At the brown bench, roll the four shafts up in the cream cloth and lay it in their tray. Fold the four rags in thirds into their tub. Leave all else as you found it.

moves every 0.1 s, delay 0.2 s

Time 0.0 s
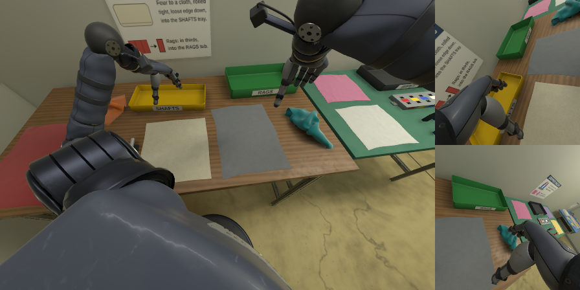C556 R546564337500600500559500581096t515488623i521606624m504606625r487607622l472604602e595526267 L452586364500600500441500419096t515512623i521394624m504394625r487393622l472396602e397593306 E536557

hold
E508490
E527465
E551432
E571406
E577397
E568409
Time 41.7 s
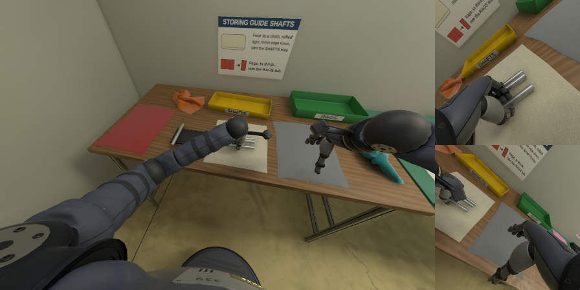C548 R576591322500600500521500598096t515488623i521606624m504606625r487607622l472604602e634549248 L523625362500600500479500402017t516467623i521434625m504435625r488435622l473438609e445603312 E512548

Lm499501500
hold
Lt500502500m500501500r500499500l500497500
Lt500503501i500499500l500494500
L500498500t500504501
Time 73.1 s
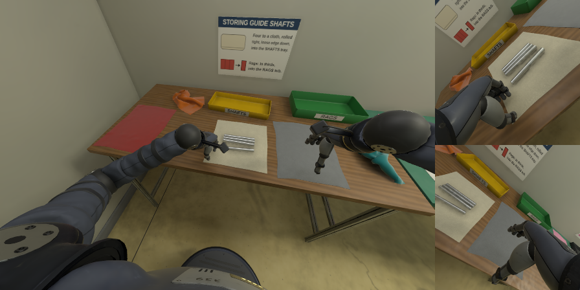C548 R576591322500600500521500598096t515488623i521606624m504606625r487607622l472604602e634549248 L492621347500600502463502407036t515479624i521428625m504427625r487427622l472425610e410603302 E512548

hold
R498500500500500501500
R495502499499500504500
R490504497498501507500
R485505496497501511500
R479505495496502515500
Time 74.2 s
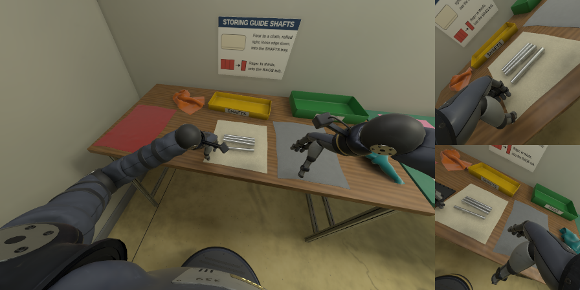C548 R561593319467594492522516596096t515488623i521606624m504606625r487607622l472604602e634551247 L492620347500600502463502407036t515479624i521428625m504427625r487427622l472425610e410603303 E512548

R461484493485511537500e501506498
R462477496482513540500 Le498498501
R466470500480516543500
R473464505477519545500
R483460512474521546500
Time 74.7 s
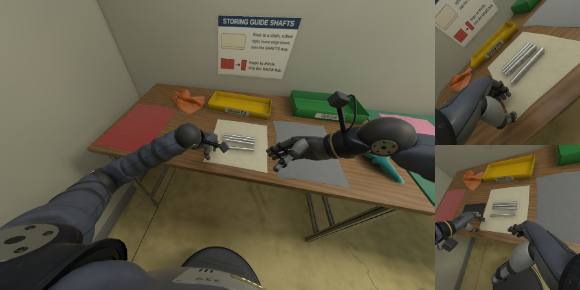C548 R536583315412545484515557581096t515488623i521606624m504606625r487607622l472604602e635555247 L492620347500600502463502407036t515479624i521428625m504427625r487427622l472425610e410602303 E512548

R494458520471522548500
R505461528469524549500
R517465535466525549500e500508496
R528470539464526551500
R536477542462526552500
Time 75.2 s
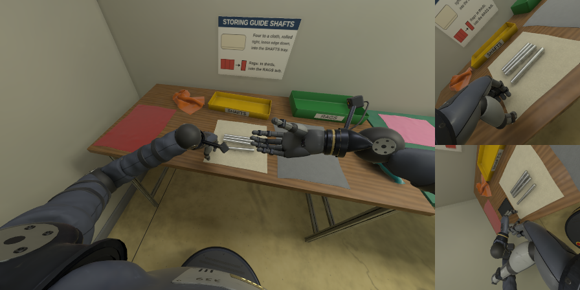C548 R532559326411462523474587542096t515488623i521606624m504606625r487607622l472604602e635561245 L492620347500600502463502407036t515479624i521428625m504427625r487427622l472425610e410602303 E512548

R539484542461525555500
R539491539460524557500
R536500533460521557500
R531507525462520556500e496502512
R526516518464519555500e495502513
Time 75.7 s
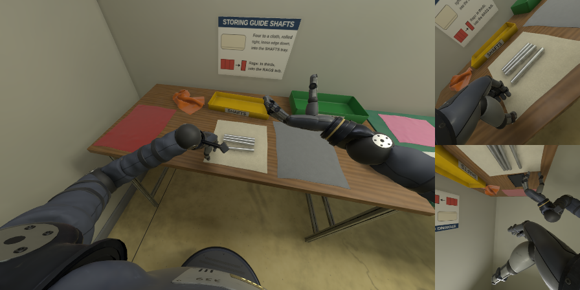C548 R554550350490452587412546515096t515488623i521606624m504606625r487607622l472604602e634565247 L492620347500600502463502407036t515479624i521428625m504427625r487427622l472425610e410602303 E512548

R520523511466519553500e495502513
R515529504467520550500e495502513
R509532497468520546500e495501513
R504533491469520542500e495502512
R500533486471520538500e495502511
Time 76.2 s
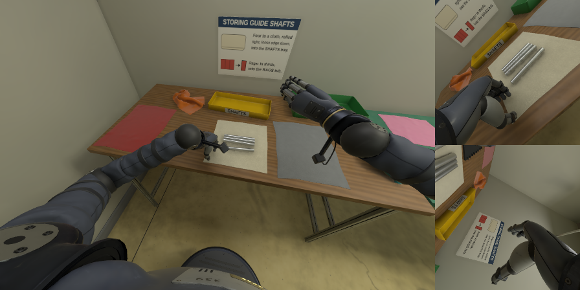C548 R567562357535522591411476540096t515488623i521606624m504606625r487607622l472604602e632565252 L492620347500600502463502407036t515479624i521428625m504427625r487427622l472425610e410602303 E512548

R497532482472520534500e496500510
R495528479474520529500e496499510
R494524478476519525500
R493520477478518521500
R494517477480517516500
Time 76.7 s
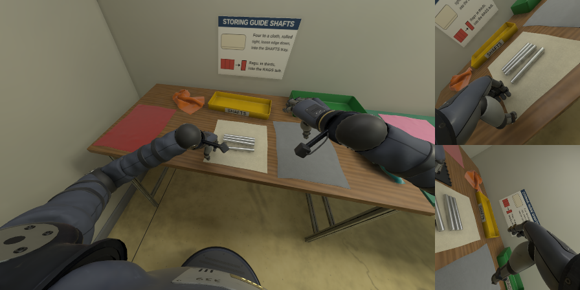C548 R567582348524584549459463583096t515488623i521606624m504606625r487607622l472604602e629566257 L492620347500600502463502407036t515479624i521428625m504427625r487427622l472425610e410602303 E512548

R495514479483515513500
R495511481486512510500e499498504
R496508484488510507500
R497505487490508505500
R498503491493506504500
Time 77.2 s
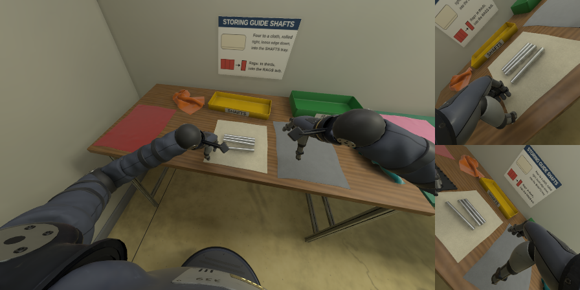C548 R563592334504599511496489599096t515488623i521606624m504606625r487607622l472604602e627566261 L492620347500600502463502407036t515479624i521428625m504427625r487427622l472425610e410602303 E512548

R499502495496503502500
hold
hold
hold
hold
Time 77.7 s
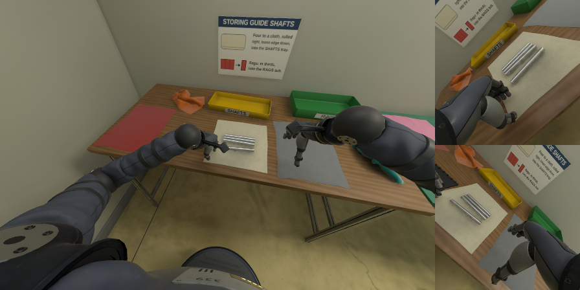C548 R562593330500600502503498600096t515488623i521606624m504606625r487607622l472604602e627566262 L492620347500600502463502407036t515479624i521428625m504427625r487427622l472425610e410602303 E512548

hold
R499499500
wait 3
R492513502t500504501i500495501m500495500r500495500l500497502
R483525505t500509501i500491501m500491500r500491500l500494504
R479531507t500510501i500487501m500488500r500488500l500491504
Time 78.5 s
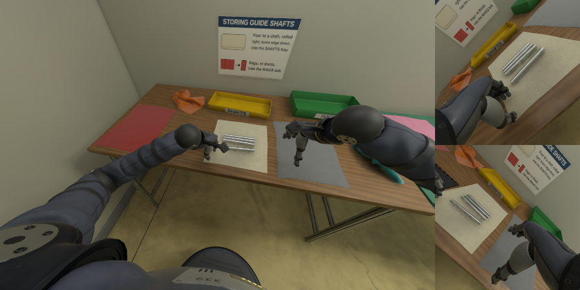C548 R560595331500600502503498600096t515489623i521604625m504605625r488605622l472604603e626567263 L492620347500600502463502407036t515479624i521428625m504427625r487427622l472425610e410602303 E512548

R479531507t500513500i500488500m500488500r500488500l501492504
R479531505t500512500i500489500m500488500r500488500l501494503
R480530505t500512500i500489500m500488500r500488500l500489503
R480530506t500513500i500489500m500488500r500488500l500490502
R481530506t500512500i500488500m500488500r500488500l500488500e485515510 L500501500
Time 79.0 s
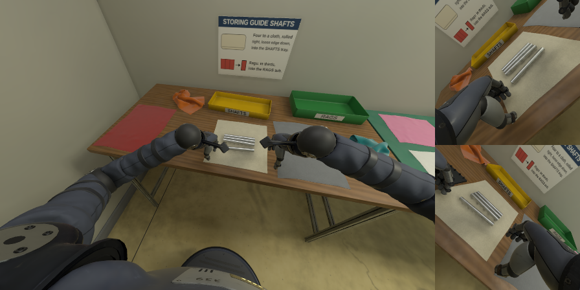C548 R549611334500600501503499600063t515507624i521585626m504586625r488586622l473590609e619577270 L492620347500600502463502407036t515479624i521428625m504427625r487427622l472425610e410602303 E512548

R488524504t500510500i500495500m500493500r500495500e491510505 L500504500
R496517501t500502500i500495500m500495500r500495500 L500507500
R500509499t500502500m500497500r500497500l499499499 L500505499
Rt500502500m500499500l500497500 L500502499
Rt501513498i500493499m500496499
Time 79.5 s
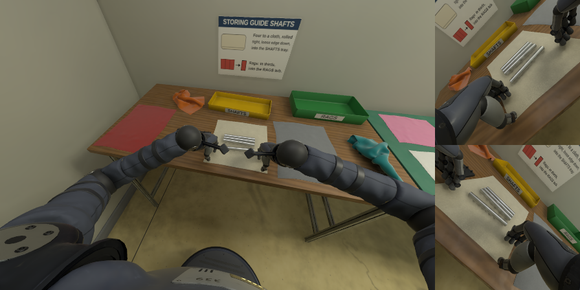C548 R544623336500600501503499600040t515519624i521573626m504574625r488574622l472578609e615583272 L492622347500600502463502407036t515479624i521428625m504427625r487427622l472425610e410603302 E512548

Rt500503500i500498500m500499500
R500500500t500499500i500501500
R500501501 L500502501
R500503501 L500504501
R500504501 L500505502
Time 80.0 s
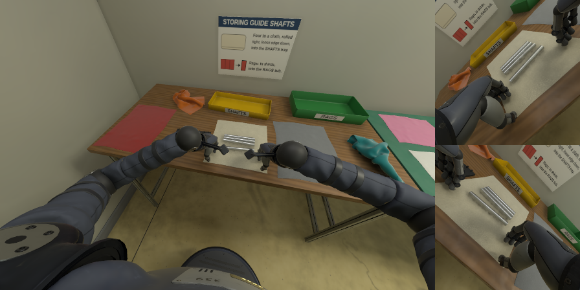C548 R544623336500600502503498600034t515523624i521572625m504572625r488573622l473575609e615583272 L492623347500600502463502407036t515479624i521428625m504427625r487427622l472425610e409603302 E512548

R500504501 L500504502
R500504501t500499500 L501503501
R500503500 L501503500
R500503500 L500502500
R500502500 L500502500
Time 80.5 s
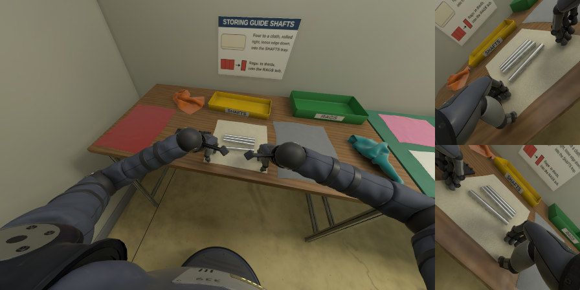C548 R544625336500600502503498600036t515522624i521572625m504572625r488573622l473575609e615583272 L492625348500600502463502407036t515479624i521428625m504427625r487427622l472425610e409603301 E512548

hold
L500502500
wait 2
R500502501t500502500i500498500m500499500r500493500l500493500 L500502501t501497500i500501500m500501500r500506500l500506500
R500502502t500509498i500495499m500497499 Lt501490498i500505499m500503499
R501502503t501519496i500490498m500495499l500495500 L501502502t502480496i500510498m500505499
R501502503t502521495i500489498m500494499r500498500l500498500 L501502503t502479495i500511498m500506499r500502500l501502500
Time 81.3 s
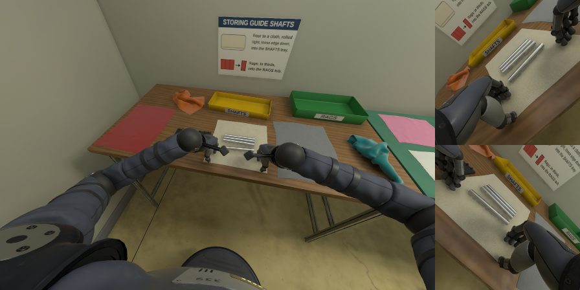C548 R544625337500600501503499600033t515523624i521570625m504571625r488568622l473570609e615584272 L492625348500600502463502407032t515476624i521429625m504428625r487431622l472429610e410603302 E512548

R500501503t503524491i499486496m500492498r500498500l500498500 L501501503t499504502i500500501m500502501
R500500502t502519492i499488496m500492498r500496500l500496500 L501500502t499504502i500499501m500501501r500504500l500504500
R500500502t501513495i500490497m500493498r500495500l500495500 L501500502t500492498i500505499m500504500r500505500l500505500
Rt501508498m500495499r500495500l500495500 L501501502t503475490i500514496m500508498
R500500503t501508498i500490498m500496500r500496500l500496500 L501501502t503476489i499514495m500508497r500503500l500503500
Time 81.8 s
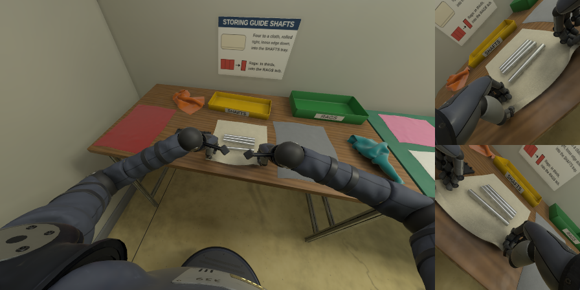C548 R544625338500600502503498600000t517549616i520558622m504560622r488563622l472565609e614584272 L493625349500600502463502407013t516464622i521437624m504434625r487436622l472434610e410603302 E512548

Rt501509497i499489497m500496500r500496500l500496500 L501500502t502485493i499510497m500507498r500503500l500503500
R500500502r500496500l500496500 L501500502i499510497r500504500l500503500
R500500502i499488496m500497500r500496500l500496500 L501500502t499515507i501497502m500497503r500502500
R500501503t501508497i499489496m500497500r500496500l500496500 L501500502t499516507r500502500l500502500
R500501503t501504499i500491497m500498500 L501500502t500506503i501500500m500498501r500503500l500503500
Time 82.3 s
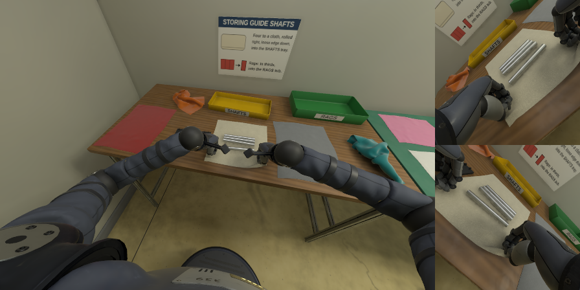C548 R544625339500600502503498600000t516550618i521557624m504555622r488556622l472558609e614584273 L493625350500600502463502407000t516452619i520442624m504443623r487441622l472439610e411603302 E512548

Rt499488506i501500501m500502503r500502500l500502500 L501501503t500503502i500500501m500502501r500502500l500502500
R500501502t500493504i501500500m500503502r500499500l501500500 Lt500498501i500502501m500504501r500505500l500505500
R500501503t501505499i499494498m500499500l500499500 L500501502i500502501r500506500l500506500
Rt500500502i500498501m500496501r500494500l500495500 L500502502t500497500i500504500m500505500r500506499l500506500
R500501502i500499501m500497501r500494500l500495500 L500502502t500495500i500505500m500506500r500506499l500506499
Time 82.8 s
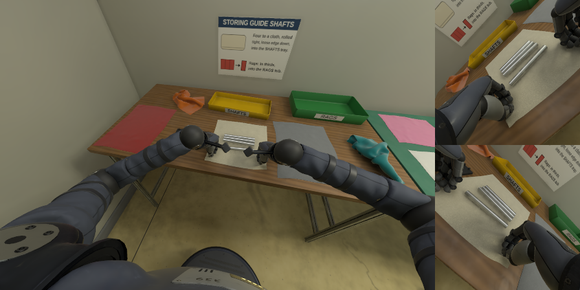C548 R544625341500600502503498600000t516544623i521555624m504555624r488554622l473557609e613584274 L494625351501600502463502407003t515461624i521443625m504443626r487447622l472445610e411603303 E512548

Rt500500502i500498501m500497501r500494500l500495500 L500502502i500505500m500506500
Rt500503500i500495500m500495500l500496500 Lt500495500i500505500m500506500r500503500
Rt500504500m500495500 Lt500494500i500506499m500505500
Ri500493499m500495500 Lt500493499i499504499m500502499
Rt500507498m500497499 Lt501480493i499512496m501507497
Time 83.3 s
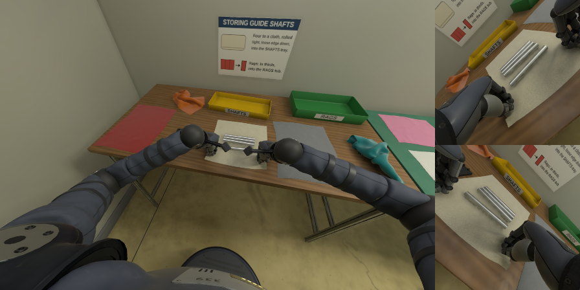C548 R544625341500600502503498600000t515543625i521554626m504550626r488547622l472550609e613584274 L494625352501600502463502407000t515459626i522448626m504451626r487453621l472450609e412603303 E512548

Rt502522492i498485495m501493497 Lt503468486i498518492m501509495
Rt504533484i497480491m501490494 Lt504463481i497521490m501511494
Rt504536482i497479490
Lt506468483
hold
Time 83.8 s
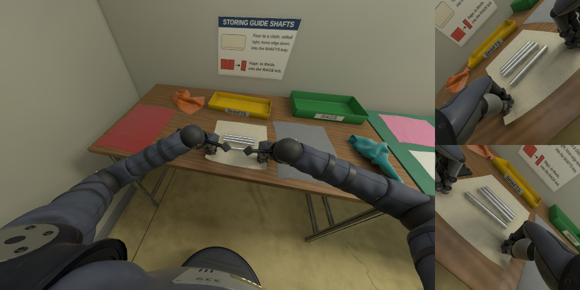C548 R544625341500600502503498600000t514547624i523551626m504547625r488547622l472549609e613584274 L494625352501600502463502407000t514452624i522449626m505454625r487453621l472450609e412603303 E512548

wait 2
R500500500 L500500500
R500498500 L500497500
R500495501 L500495501
R500494501 L500494501
R500493500 L500494500
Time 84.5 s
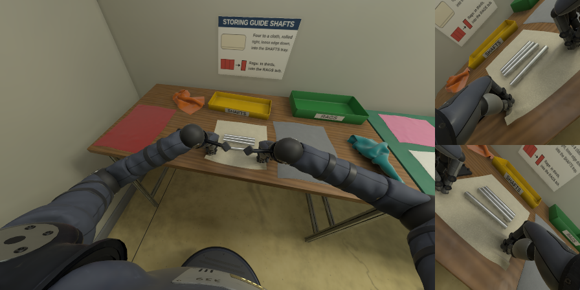C548 R544624341500600501503499600000t514548624i523551626m503547625r488547622l472549609e613583274 L494624352500600502463502407000t515452624i523448626m505454625r487453621l472450609e412603303 E512548

R500494500 L501494500
R501494501 L501495501
R501495501t501495500i498499499m501504500r500504500l501504500 L500495501
Lt500505500i498501499m499496500r500496500l501497500
Ri498498499l500503500
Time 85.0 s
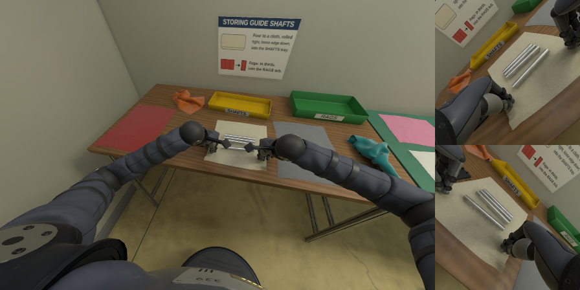C548 R545621341500600502503498600000t514548624i523552626m504548625r488548622l472550609e613582274 L494621352500600502463502407000t515452624i523448626m505454625r487453621l472450609e412602304 E512548

Rt502518492i498487495m500496498
Rt504531484i498481491m500492496 Lt502483492i498514494m500501499
Rt504529485i498482492 Lt503472485i498520491m500504497
Rt504520491i499486494m501495497 Lt504471485i497520491m500505497
Rt504516493i498487495m501496498 Lt504475487m500504498
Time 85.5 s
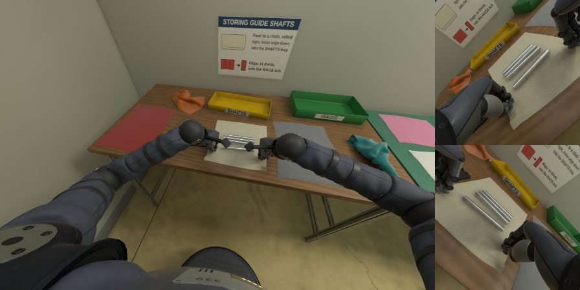C548 R545621341500600502503498600000t514548623i521552626m503549625r488551622l472553609e613582274 L494621352500600502463502407000t515453623i522447626m505453623r487449621l473448609e412602305 E512548

Ri497488495 Lt504478489i499519492
Rm501496498 Lt503485492i497514494m501502499
Rt503514494i498488495 Lt503486493
R500500499t503510496i499491497m501498499r500501500l500501500 L500500499t503489495i500513495m501500500r500499500l500498501
R500501498501500500500t502503499i499494498m500500499 L499501498t501497499i498507497m500498501
